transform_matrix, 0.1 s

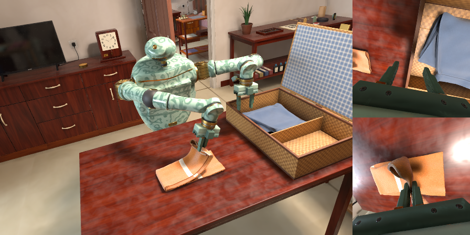R 618 -17 878, 0 -33 -94, 1 94 -33, 7. L 507 296 956, 11 -8 -99, 8 99 -7, 60. Base. Camera 1447 -385 1596, -82 26 -51, 36 93 -10
right matrix: -1.000 0.015 0.001 0.618 0.013 0.942 -0.334 -0.017 -0.006 -0.334 -0.943 0.878; gripper: 0.007
left matrix: -0.991 0.078 0.107 0.507 0.069 0.994 -0.083 0.296 -0.113 -0.075 -0.991 0.956; gripper: 0.060
base: 0.000 0.000 0.000

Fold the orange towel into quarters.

right matrix: -1.000 0.008 0.008 0.623 0.004 0.927 -0.375 -0.004 -0.010 -0.375 -0.927 0.858; gripper: 0.004
left matrix: -0.991 0.078 0.107 0.507 0.069 0.994 -0.084 0.296 -0.113 -0.076 -0.991 0.956
